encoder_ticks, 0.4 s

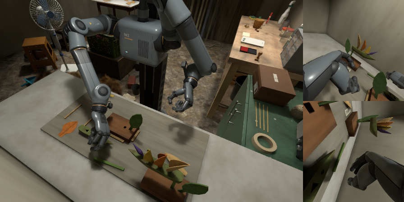R joints 105 21 -121 78 21 -28 60, 704 133 104, 73 -21 -65, 31 95 4, 20, tips 17 29 123, 25 65 125, 6 65 124, -13 40 66. L joints 144 27 133 138 -57 -76 -70, 429 362 202, 65 -56 -52, -64 -76 2, 14, tips 17 -25 108, 26 -67 109, 6 -44 75, -13 -40 66. Torso joints 617. Base. Camera 879 477 691, -64 -30 -71, -46 88 4
3247,2285,666,2934,2287,1734,2727,20,17,29,123,25,65,125,6,65,124,-13,40,66,3685,2354,3556,3620,1399,1179,1256,14,17,-25,108,26,-67,109,6,-44,75,-13,-40,66,617,0,0,2048

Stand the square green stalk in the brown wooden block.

3255,2207,686,2847,2599,1669,2763,20,17,29,123,25,65,125,6,65,124,-13,40,66,3688,2352,3554,3620,1396,1180,1260,14,17,-25,108,26,-68,109,6,-44,75,-13,-40,66,615,0,0,2048
